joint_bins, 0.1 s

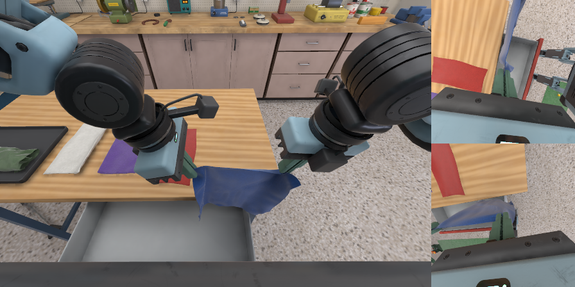R joints 117 47 -74 135 97 -93 87, 356 -145 1074, 16 15 -98, 5 -99 -14, 2. L joints 169 22 -131 130 129 -35 -15, 350 48 1068, 9 -29 -95, -100 -1 -9, 2. Torso joints 445. Base. Head 0 49. Camera 170 -2 1355, 66 0 -75, 0 -100 0

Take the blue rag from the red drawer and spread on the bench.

128 129 128 128 128 128 128 13 128 127 128 128 128 128 128 0 128 128 128 128 128 128
